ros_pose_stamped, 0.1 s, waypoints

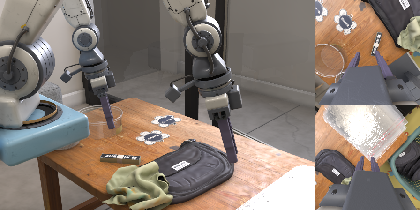R 564 -462 627, 20 -17 -96, -81 -59 -6, 20. L 589 -30 560, 16 -10 -98, -57 -82 -1, 47. Camera -44 -890 1018, 64 68 -36, 72 -69 -2
right_pose: {position: {x: 0.5639, y: -0.4618, z: 0.6270}, orientation: {x: 0.882, y: -0.452, z: 0.129, w: 0.032}}
right_gripper: {position: 0.0200}
left_pose: {position: {x: 0.5889, y: -0.0300, z: 0.5600}, orientation: {x: 0.950, y: -0.297, z: 0.093, w: 0.025}}
left_gripper: {position: 0.0470}

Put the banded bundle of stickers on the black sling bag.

right_pose: {position: {x: 0.5799, y: -0.4502, z: 0.6119}, orientation: {x: 0.919, y: -0.360, z: 0.149, w: 0.054}}
left_pose: {position: {x: 0.5810, y: -0.0473, z: 0.5371}, orientation: {x: 0.914, y: -0.385, z: 0.122, w: 0.041}}
